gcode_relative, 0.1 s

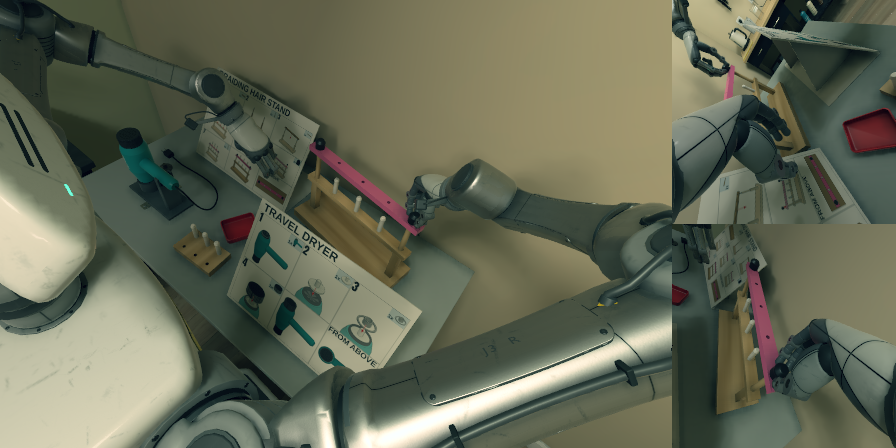R 633 -124 284, 0 0 -100, 67 74 0, 18, tips 16 33 134, 26 68 135, 7 66 134, -11 47 60. L 541 298 201, 30 4 -95, -1 100 4, 43, tips 14 -21 134, 25 -80 135, 7 -80 135, -11 -43 71. Base. Camera 102 -264 861, 52 34 -78, 66 -75 11

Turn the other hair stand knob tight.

T1 G91 G1 X-0.1 Y0.3 Z0.1 A0.0 B0.1 C0.2 S3.0
T1 M100 (thumb) 0.5 -7.0 2.0
T1 M100 (index) 1.1 4.3 1.2
T1 M100 (middle) 0.2 2.7 1.0
T2 G91 G1 X0.0 Y0.0 Z0.0 A0.0 B0.0 C0.0 S43.1
